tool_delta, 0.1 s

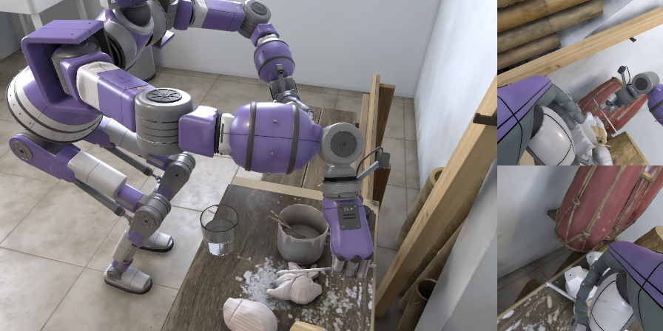R 171 596 450, 0 100 0, 10 0 -100, 0, tips 18 38 106, 19 53 108, 6 44 65, -10 42 58. L 93 581 866, -50 0 -87, -87 0 50, 50, tips 15 -14 124, 21 -79 125, 4 -79 125, -12 -79 121. Camera 942, 0 63 78, 100 0 0

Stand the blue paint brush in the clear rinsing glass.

R500500487500500500501t501504498i501497498m500500500r500499501 L500500500500500500501t500500500i500501500m500500500r500500500
